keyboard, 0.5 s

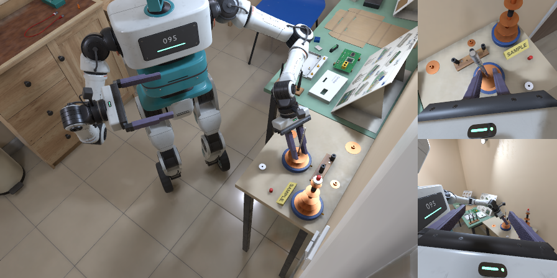R -190 678 641, 94 7 33, 30 24 -92, 128. L 256 1011 626, 26 86 -44, -86 0 -51, 32. Base. Camera 1074, -6 82 57, 100 8 0

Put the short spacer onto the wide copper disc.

L> a11 r25 w35 e2 z3
